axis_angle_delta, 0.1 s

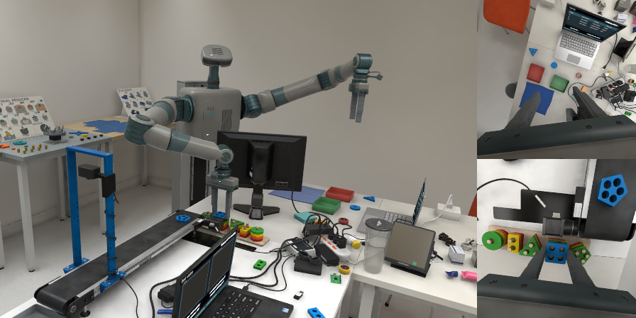R 524 -215 72, 0 1 -100, -89 -45 0, 52. L 605 456 458, 1 0 -100, 84 -55 0, 84. Base. Camera 1809 -1033 732, -79 55 -26, 56 83 5

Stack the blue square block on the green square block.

right position: 0.0 0.0 -0.7; gripper: 4.2
left position: 0.0 0.0 0.0
base: 0.0 0.0 0.0
